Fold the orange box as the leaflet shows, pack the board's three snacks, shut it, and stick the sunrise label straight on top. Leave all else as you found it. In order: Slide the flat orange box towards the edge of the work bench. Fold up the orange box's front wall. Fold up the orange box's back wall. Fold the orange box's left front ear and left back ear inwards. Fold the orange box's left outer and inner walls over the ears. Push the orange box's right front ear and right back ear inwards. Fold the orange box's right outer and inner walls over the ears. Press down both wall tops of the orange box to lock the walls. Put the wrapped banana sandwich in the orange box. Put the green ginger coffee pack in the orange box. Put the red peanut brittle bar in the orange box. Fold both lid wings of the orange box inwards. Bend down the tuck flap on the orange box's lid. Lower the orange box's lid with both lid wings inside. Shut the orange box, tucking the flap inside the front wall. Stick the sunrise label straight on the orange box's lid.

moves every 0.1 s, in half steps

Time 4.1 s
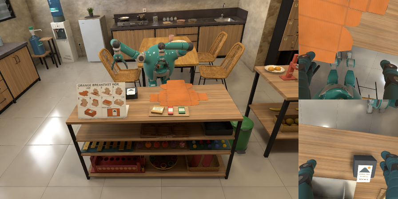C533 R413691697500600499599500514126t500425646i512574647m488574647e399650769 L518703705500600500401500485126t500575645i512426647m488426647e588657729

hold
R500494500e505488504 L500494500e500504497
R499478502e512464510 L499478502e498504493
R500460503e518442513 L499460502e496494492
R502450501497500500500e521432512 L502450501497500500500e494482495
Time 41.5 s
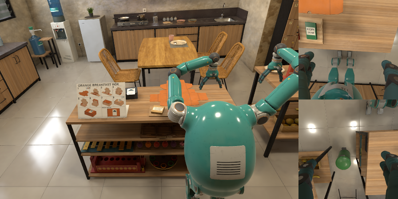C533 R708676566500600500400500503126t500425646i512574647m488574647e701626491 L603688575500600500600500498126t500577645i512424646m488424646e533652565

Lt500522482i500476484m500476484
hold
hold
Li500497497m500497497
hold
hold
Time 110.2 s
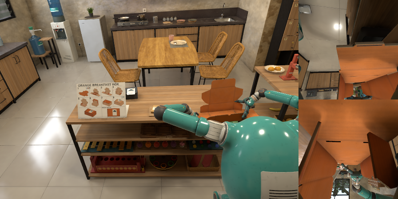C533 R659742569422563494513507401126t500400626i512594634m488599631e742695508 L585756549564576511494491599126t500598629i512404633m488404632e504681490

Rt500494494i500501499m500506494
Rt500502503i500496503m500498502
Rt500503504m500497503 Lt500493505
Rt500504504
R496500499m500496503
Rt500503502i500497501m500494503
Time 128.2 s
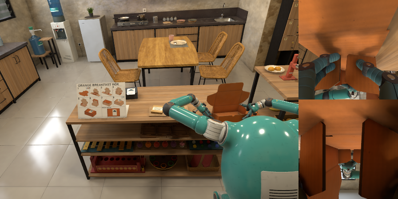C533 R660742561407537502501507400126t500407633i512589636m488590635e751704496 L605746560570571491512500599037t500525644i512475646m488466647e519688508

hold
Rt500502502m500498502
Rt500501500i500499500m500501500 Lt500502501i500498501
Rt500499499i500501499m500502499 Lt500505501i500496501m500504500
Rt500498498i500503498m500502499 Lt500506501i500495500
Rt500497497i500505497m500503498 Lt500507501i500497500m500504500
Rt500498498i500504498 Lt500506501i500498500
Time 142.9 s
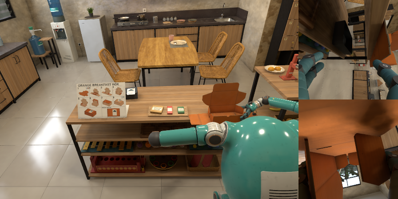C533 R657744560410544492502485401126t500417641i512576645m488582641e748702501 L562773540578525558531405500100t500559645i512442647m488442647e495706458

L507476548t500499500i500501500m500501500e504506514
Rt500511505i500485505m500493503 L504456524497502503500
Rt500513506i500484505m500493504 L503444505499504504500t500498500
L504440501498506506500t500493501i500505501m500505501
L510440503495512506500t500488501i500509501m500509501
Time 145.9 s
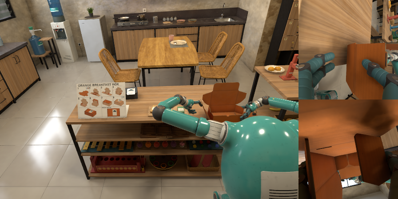C533 R657744560410544492502486401126t500417641i512577645m488582641e748702501 L579731568572562531565424499056t500537646i512464647m488464647e502678486

Rt500498498i500502498m500503498
Ri500501499
hold
hold
Rm500499500 L502502501t500501501
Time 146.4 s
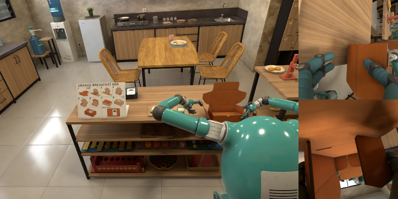C533 R657744560410544492502485401126t500414638i512579643m488586639e747702501 L579731568572562532565424499058t500539645i512464647m488464647e502678486

Rt500501501m500499501 Lt500500501
Rt500505503i500496502m500496502 L500500500
Rt500510505i500492503m500493504 Lt500499500
Rt500510505i500492503m500492504 L500500500
Rt500507504m500495503
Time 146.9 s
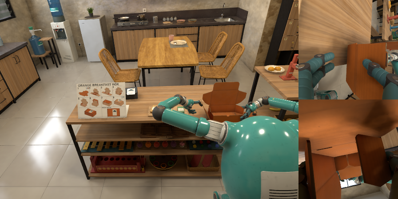C533 R657744560410544492502485401126t500417640i512578644m488583641e748702501 L579731568572562532565424499057t500538646i512464647m488464647e502678486

Rt500503502i500497502m500498501
Rt500501500i500498501m500501500 Lt500500499
Rt500501500i500499500m500499500
Rt500501500i500499500m500499500
Rt500499499i500501499m500501499
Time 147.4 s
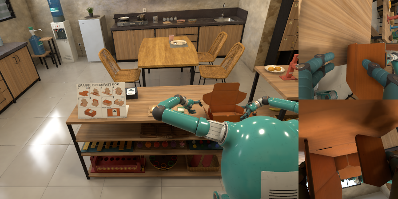C533 R657744560410544492502485401126t500417640i512578644m488583641e748702501 L579732568572562532565424499056t500537645i512464647m488464647e502678486

Rt500498499i500502499m500502499
Ri500502499m500502499
hold
Lt500501501
hold
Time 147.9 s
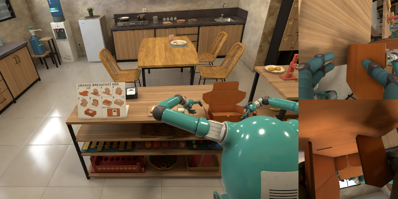C533 R657744560410544492502485401126t500414638i512580643m488585639e747702501 L579732568572562532565424499056t500537645i512464647m488464647e502678486

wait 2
Rt500501500
hold
R501500498 Lt500501500
Rm500499500
hold
Lt500502500
Rt500501501 Lt500500499i500501500m500501500
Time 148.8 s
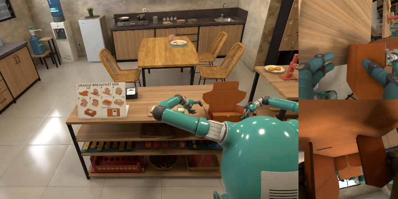C533 R658744560410544492502485401126t500415638i512580643m488585639e748702501 L579732568572562532565424499056t500537646i512464647m488464647e502678486

L513496500501500506500t500497500i500503500m500502500
L531490500503498513500t500493499i500506499m500505499
L543484502504498517500t500489498i500509498m500508498
L544484500503498518500t500486497i500512498m500512498
L544488500504496517500t500503501i500499501m500500501
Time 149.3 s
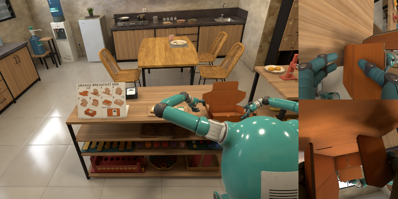C533 R658744560410544492502485401126t500415639i512580642m488585639e748702501 L587729568564568534573432498037t500526643i512473645m488471645e505675490

L544494500506496518500i500497501m500498501
L543498499507496516500t500512503i500494501m500495501e521482531
L540500499506494515500i500498500m500499501
L536500501507494514500t500506501i500499500m500499500
L533504501508494512500
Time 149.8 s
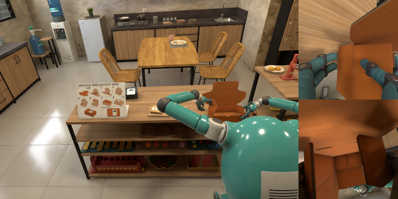C533 R658744560410544492502485401126t500414638i512580642m488585639e748702501 L598728568552575541582443498047t500533646i512469647m488469647e510672498

L531510500508494515500t500504501
Rt500502501 L530514501512494520500
L524512502510496516500t500504501
L512506502504498508500
Rm500499501 Lt500502500
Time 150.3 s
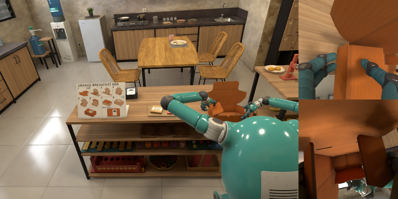C533 R658744560410544492501485401126t500415638i512580642m488585639e748702501 L604730569541577549589454497048t500534646i512469647m488469646e516672504

Lt500501500
hold
L504508501503498505500t500500499
L513518503507498514500t500499500
L516524503509498520500t500499500
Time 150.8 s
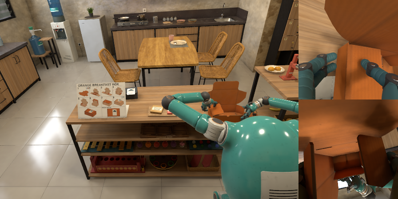C533 R658744560410544492501485401126t500415638i512580642m488585639e748702501 L605732569535578552592460497048t500534645i512469647m488469646e518673507

L514524502514496524500
L508518499510496519500t500499500
L503508500505498509500
Lt500499500
Lt500499500
Li500501500
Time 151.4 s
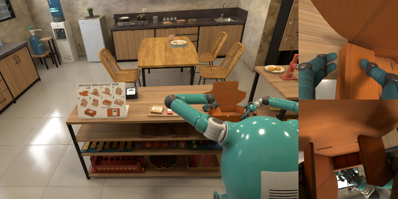C533 R658744560410544492502485401126t500415639i512580642m488585639e748702501 L606735569526578557596471496047t500533646i512469647m488469646e523675511

L500504500501500506500t500497500i500502500m500502500
L503508500505498512500t500489498i500508499m500508499
L506508499508498515500
L508506499507498514500t500494499i500504499m500504500
L507510498507498516500i500502500m500501500
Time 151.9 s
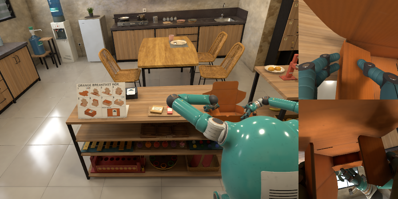C533 R658744559410544492502485401126t500415639i512580642m488585639e748702501 L608736569518577561598479497033t500526644i512476646m488475646e526676514

L506516499511500522500
L506524499514500524500t500499500
L504532498516498524500e541516526
L503534497515498526500
L506530499508500528500t500497500i500503500m500503500
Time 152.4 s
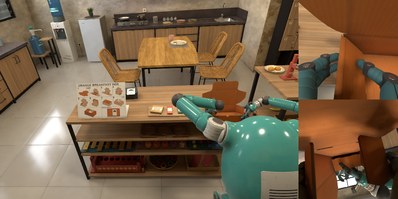C533 R658744560410544492502485401126t500415639i512580642m488585639e748702501 L609742569502571571600501496033t500525644i512476646m488475646e536680521

L503524500505500519500t500496500
L500514500502500504500t500495500i500505499m500504500
Rt500500501 L494508501499500492500t500495499i500508498m500505499
Rt500500501 L492504501500500482500t500494499i500509498m500506499
Rt500500501 L492502501499500476500t500494499i500509498m500507499
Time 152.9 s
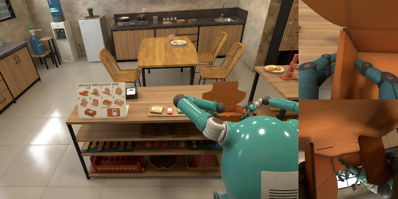C533 R658744560410544492502485401126t500415639i512580642m488585639e748702501 L608745569500569572600504496027t500522644i512478646m488478646e537682521

Rt500501500 L492500501499500473500t500492498m500506499
L492500501499500473500t500491498i500507499m500507499
L492502501499500473500t500491497i500507499m500507498
L492502501499500470500t500489497m500508498
L492502501499500470500t500488496i500506499m500509498
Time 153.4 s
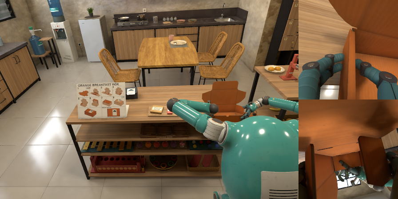C533 R658744559410544492502485401126t500415639i512580642m488585639e748702501 L606745569519568571597476497019t500520645i512485645m488482645e525684514

L492502501499500479500t500486495m500510498
Rm500499500 Lt500484494i500505498m500511497e489496491
Rm500499501 Lt500483494i500507498m500512497
Lt500483493m500512496
Lt500482492i500508497m500513496
hold
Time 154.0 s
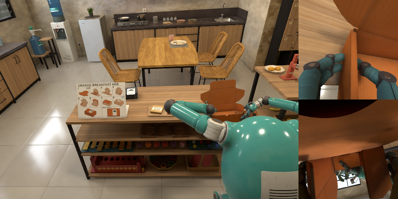C533 R658744559410544492502485401126t500415639i512580642m488584640e748702501 L605745569525566571595468496018t500519645i512486645m488482646e522684511

Rt500499500m500499500 Lt500481491i500509496m500515495
hold
Lt500479491i500510497m500516495
Rt500501501m500501500
Rt500505503i500499501m500499501 Lt500478490i500511496m500517494
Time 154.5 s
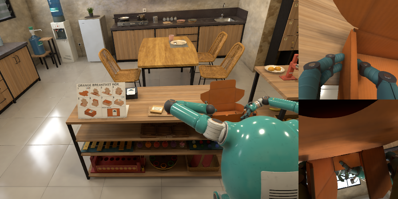C533 R658744559410544492502485401126t500414639i512580642m488584640e748702501 L605745569525566571595468496018t500519645i512486645m488482646e522684511

Rm500498502 Lt500477489i500512496m500518494
Rt500499500
Rt500501500m500499500 Lt500476488i500513495m500519493
Rt500507503i500495502m500495502 Lt500475487i500514494
Rt500515506i500490504m500491504 Lt500474486m500520492
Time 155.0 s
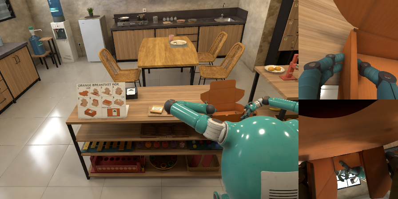C533 R658744559410544492502485401126t500418641i512579643m488583640e748702501 L605745569525566571595468496017t500518645i512486645m488482646e522684511

Rt500515506i500489504m500490504
Ri500489504m500489505 Lt500473486i500515494m500521492
hold
Ri500489504
R500504500500500503500 Lm500522491
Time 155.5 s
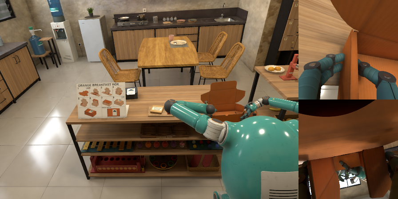C533 R658744559410544492502485401126t500420642i512578644m488583641e748702501 L605745569525566571595468497015t500517644i512487645m488483645e522684511

R500510500499500504500
R500512500501500506500 L500502500500500497500
R502512501501500506500 L499502502499500494500
R502512501499500507500 L499500502501502493500
R500510500 L497500500501502493500
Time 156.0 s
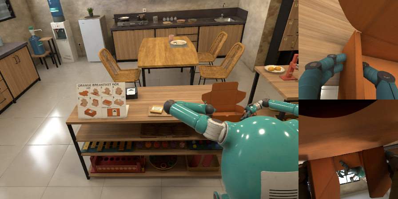C533 R658747560408538492503486401126t500420642i512578644m488583641e747705500 L605745569528565571594465496011t500514643i512489644m488484645e521685510

R500508500500500503500 L496498502499500492500
L497498503499500492500
L499498502t500477487i500512495m500522491
hold
Rt500511505i500488505
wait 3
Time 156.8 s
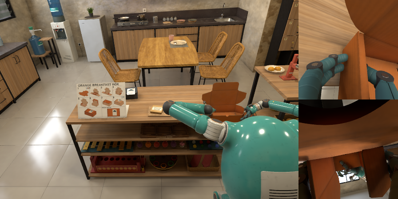C533 R658748560408538492503486401126t500420642i512578644m488582641e747706500 L605745569530564571592462496006t500512642i512492644m488485644e519685509

R500502516 L501498514501500511500
R501500530t500509504i500490504m500491504 L504500529501500524500t500483491i500506498m500516494
R502500535t500508503i500491503m500492503 L505502535501500530500t500487494i500504499m500512496
R500500534t500507503m500493503 L504504532502500533500t500489496i500502500m500510498
R500500534i500492503 L503502531502500533500t500493498i500501500m500508498
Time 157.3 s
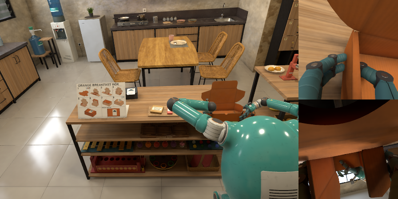C533 R658748566408538492503486401126t500419642i512578644m488582641e742707504 L605745576515568571598483496005t500511642i512490645m488487645e528683516

R502500533t500507503m500494503 L503504531500500528500t500498500i500500501m500505499
R501500521i500493503 L501508521500500518500
Rt500506503 L500510510t500497499i500503500m500505499e512498507
Rm500494503 L499514504t500496499i500504499e503500503
L499514504t500495498i500505498
